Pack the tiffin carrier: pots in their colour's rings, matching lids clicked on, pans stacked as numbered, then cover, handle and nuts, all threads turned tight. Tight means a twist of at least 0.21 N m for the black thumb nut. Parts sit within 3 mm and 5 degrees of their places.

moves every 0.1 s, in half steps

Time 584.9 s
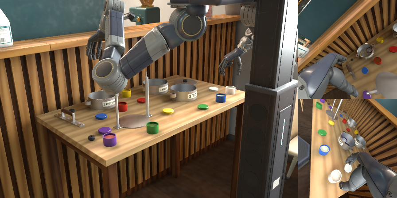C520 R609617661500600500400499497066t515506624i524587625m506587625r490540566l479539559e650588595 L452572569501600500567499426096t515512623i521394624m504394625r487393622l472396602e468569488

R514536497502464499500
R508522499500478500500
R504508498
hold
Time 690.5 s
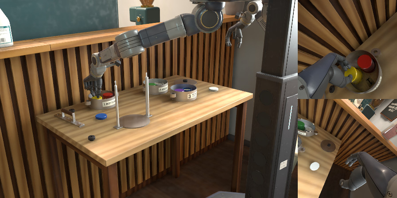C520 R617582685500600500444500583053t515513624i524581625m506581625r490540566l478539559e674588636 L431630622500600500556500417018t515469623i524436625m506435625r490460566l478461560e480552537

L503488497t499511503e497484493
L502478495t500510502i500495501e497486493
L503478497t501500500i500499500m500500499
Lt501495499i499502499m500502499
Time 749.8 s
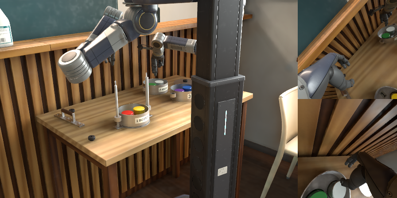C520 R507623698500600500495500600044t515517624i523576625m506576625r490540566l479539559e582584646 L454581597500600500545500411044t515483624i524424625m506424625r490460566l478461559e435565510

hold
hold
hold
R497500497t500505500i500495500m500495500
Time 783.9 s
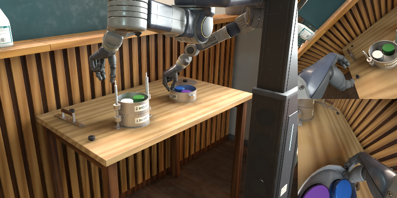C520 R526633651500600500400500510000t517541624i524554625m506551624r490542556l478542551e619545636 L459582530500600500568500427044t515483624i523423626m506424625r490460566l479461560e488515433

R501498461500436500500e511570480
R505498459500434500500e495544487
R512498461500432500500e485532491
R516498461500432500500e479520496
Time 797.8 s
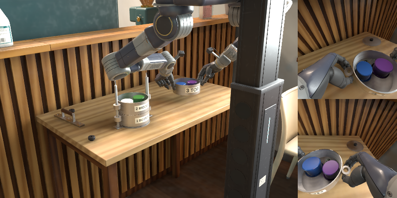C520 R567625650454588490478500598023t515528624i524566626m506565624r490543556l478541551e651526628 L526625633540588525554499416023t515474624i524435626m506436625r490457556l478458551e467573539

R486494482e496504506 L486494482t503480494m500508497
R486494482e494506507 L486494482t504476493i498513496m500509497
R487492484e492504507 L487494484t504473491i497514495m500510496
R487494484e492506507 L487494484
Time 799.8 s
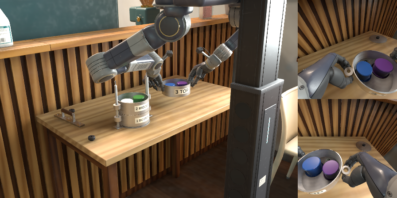C520 R553622635454588490478500598023t515528624i524566626m506565624r490543556l478541551e641534637 L511622617540588525554499416023t515473624i523435626m506436625r490457556l478458551e456569519

R487492484501498502500e487508510 L487492484t503480494i499512496e492490481
R494494490501498502500e491506506 L487494484e493490483
L487494484t504481494i499511496m500507497e492492481
R498498496 L488496487e494494485
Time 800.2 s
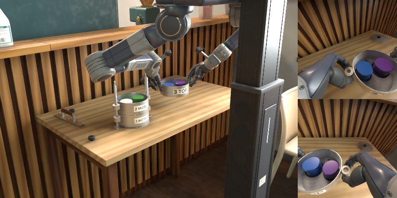C520 R550621632453588490478499597023t515528624i524566626m506565624r490543556l478541551e640535638 L509620614539589524554499416023t516474624i524435625m506436625r490457556l478458551e455568517

Lt502480494
Lt502478493i498513496m500508497
Lt502476492
R501496497 L491498493
R494494491 L486496486
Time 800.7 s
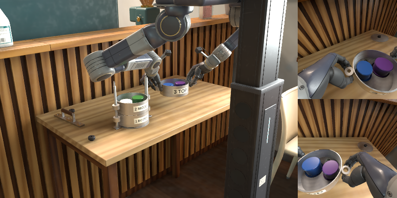C520 R550621632453588489477500597023t515528624i524566626m506565624r490543556l478541551e639535638 L508620614538589524554499416022t517473624i525435625m507436625r490457556l478458551e454567517

R490494487503502501500 L480494482t502477493
R491494489e489506509 L479494480
R494496491501500502500 L482494482t501479493i497513496
L487496488t501480494i497512496m499507497
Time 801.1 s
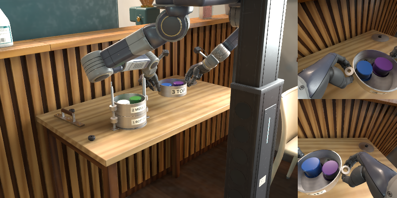C520 R547620630452587490477499597023t515528624i524566626m506565624r490543556l478541551e637537640 L506620611539589524554499416022t517473624i524435625m507436625r490457556l478458551e453566512

Lt501481494
Lm500507498
R504496500t501519494i498487496m500494498
R501496497 L489498494
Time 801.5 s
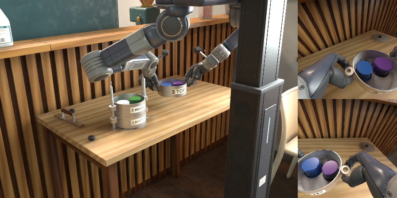C520 R547620630452587490477499597023t516528624i524566626m506565624r490543556l478541551e637537640 L505620611539589524554499416023t517473624i524435625m507436625r490457556l478458551e453566512

R495494493 L484496487
R490494487e483510507 L478496483
R491494482503500501500e485512506 L476494479
R494496485 L476494479t500482495i498512497
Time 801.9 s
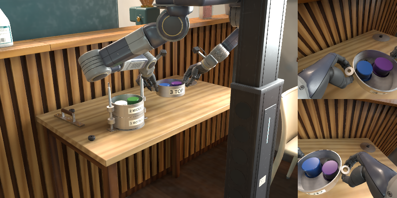C520 R545619627451587490477498597023t516528624i524566626m506565624r490543556l478541551e635539641 L503619608539589524554499416023t517473624i524435625m507436625r490457556l478458551e452565509

L479494480
L480496482
R504498500 Lt500484495i499512496m499503498
L489498494t499487496i499511497m500499500
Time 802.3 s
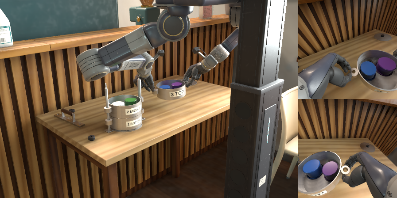C520 R545619627451587490477498597023t515528624i524566626m506565624r490543556l478541551e634540641 L500618606539589524554499416002t516460621i522444623m506442623r490457556l478458551e451563505

Lt501495499i500503499m500501500
L497502497t499511504i501492502m500496502r500503507l501502506
Li501492502
hold
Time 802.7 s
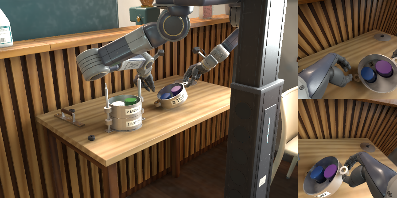C520 R545619627451587491477498597022t514528624i523566626m506564624r490543556l478541551e634540641 L500618606539589524554499416015t515468624i523437625m506438625r490460562l479460556e451563505

Lt500503501r500500502
Lr500500502l500500502
L499500498500500500500r500500502
Lr500500502
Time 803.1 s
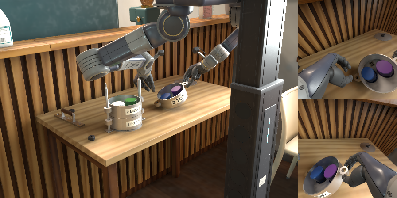C520 R545619627451587491477498597022t514528624i523566626m506564624r490543556l478541551e634540641 L500618606538589524555499416018t515470624i523437625m506437625r490460564l479460558e451563506

L501498497r500500502l500501501
hold
hold
Lt500509500i500491500m500491500
Lt500513500i500487500m500486500
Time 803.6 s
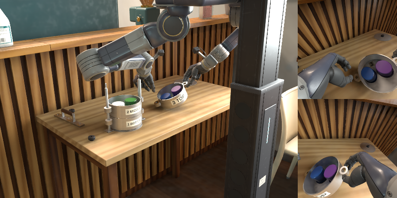C520 R545619627451587491477498597022t514528624i523566626m506564624r490543556l478541551e634540641 L500618606539589524555499416018t515470624i523436625m506437625r490460566l478461559e451563505

hold
Lm500494500
hold
hold
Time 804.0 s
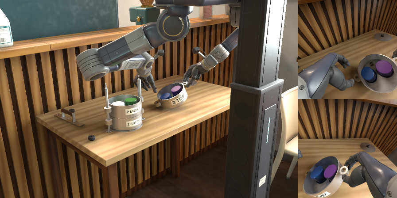C520 R545619627451587491477498597022t514528624i523566626m506564624r490543556l478541551e634540641 L500618606539589524555499416044t515483624i524424625m506423625r490460566l478461559e451563505

R498498496 L498498496
R497496493 L497498493
R494494490t504519494 L494498490
R488494487e480504510 L488498486
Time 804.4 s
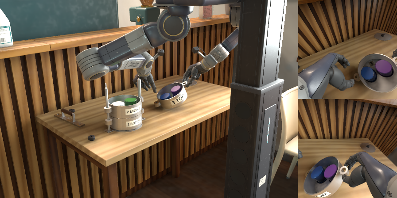C520 R545619626451587491477498597022t514528624i523566626m506564624r490543556l478541551e634540641 L500618605538589524555499416044t515483624i524424625m506423625r490460566l478461559e451562505

R486494486501500502500e475504512 L484496483
R485494484502500504500e473504513 L482496482
R490494485 L482496482
R494498491 L482496482
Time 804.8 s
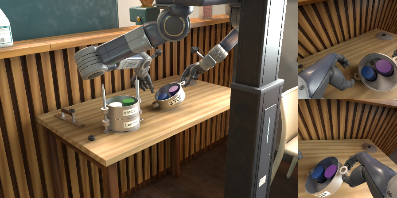C520 R542618624450586491477497597023t514528624i523566626m506564624r490543556l478541551e629541644 L497618602538590524555499416044t515483624i524424625m506423625r490460566l478461559e450561501

R498498496 L487496484
hold
Rt504520494 L495498493
hold
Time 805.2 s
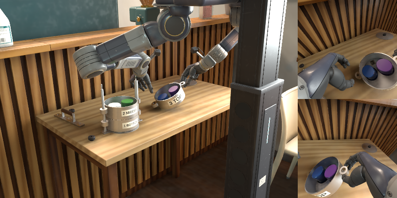C520 R542618624450586491477497597023t515528624i523566626m506564624r490543556l478541551e628542644 L496617601538590523555499416044t515483624i524424625m506423625r490460566l478461559e450559499

hold
R494498490e540544471 L489498489
R488494486501500502500e568582440 L484496483
R489490489e548560453 L484496481
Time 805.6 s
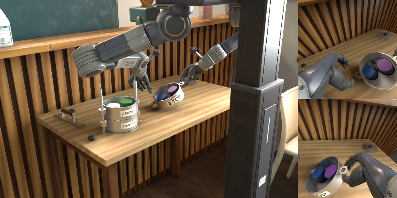C520 R540617622449586491478497597023t515528624i523566626m506564624r490543556l478541551e636551637 L494617599538590523555499416044t515483624i524424625m506423625r490460566l478461559e450558498

L484496481
hold
hold
hold
L496500495
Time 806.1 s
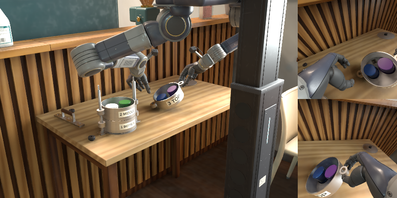C520 R540617622449586491477497597023t515528624i523566626m506564624r490543556l478541551e638553635 L493616598537590524555499417044t515483624i524424625m506423625r490460566l478461559e449557495

R502500499501498502500 L497498497
R506508509501496502500 L498488501
R511516517499494503500 L502474504
R516522528499492503500 L507462508e489472515
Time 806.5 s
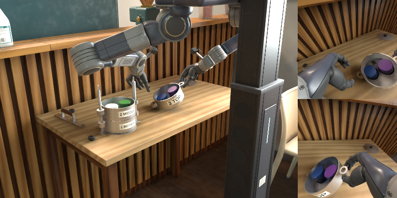C520 R541619624449585490475496597023t515528624i523566626m506564624r490543556l478541551e640550635 L492614598538589524555499416044t515483624i524424625m506423625r490460566l478461559e449555496

R521526535499490503500 L511454511
R524528538498490505500 L510446509
R524528538498490505500 L506438504
R523528536499490503500 L504428498e489446509
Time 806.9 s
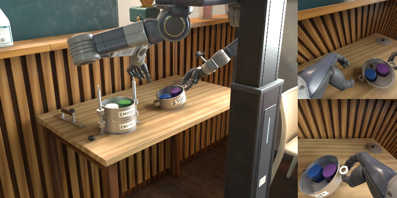C520 R545626632447584484467497594022t515528624i523566626m506564624r490543556l478541551e646545631 L494602600539589524555499416044t515483624i524424625m506423625r490460566l478461559e446548499

R521526537499490503500 L502420495e489436505
R521526537500490504500 L502418495e493436503
R521524535500492504500t503519494m500496498 L504422494e496442502
R518518529499496503500 L502438495e497452497
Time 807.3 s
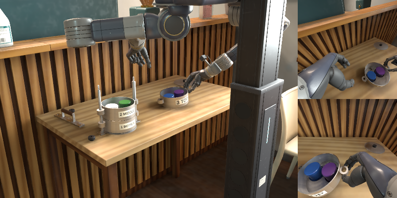C520 R549632640447582479460497592022t515528624i524566626m506564624r490543556l478541551e651547626 L494584600539589524555499416044t515483624i524424625m506423625r490460566l478461559e444534500

R514512524500498500500 L502458495e498470496
R512508519 L501478497e499484498
R511508517
R511508517t502520494i498486495
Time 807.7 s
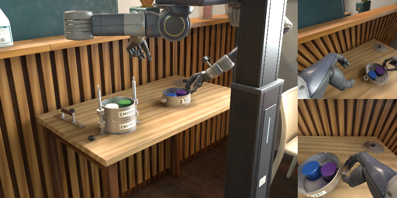C520 R552635645447582478459497591022t515528624i524566626m506563624r490543556l478541551e653549623 L494579599539589524555499416044t515483624i524424625m506423625r490460566l478461559e444529499

R511504517
R508502510
Rt503521493i498485495m500496499
hold
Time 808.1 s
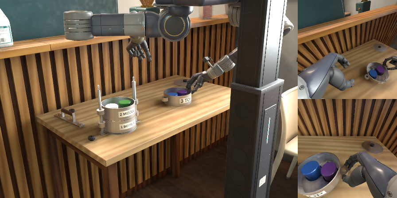C520 R554636647447582478459497591022t515529624i524567625m506563624r490543556l478541551e653549622 L494579599539589524555499416044t515483624i524424625m506423625r490460566l478461559e444529499

Rt503522493i498484495m500495499
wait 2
L500498500
Rt502521493i497485495m500496498
hold
Rt502520494m500497499
hold
Rt502521493m500496499
R502498499
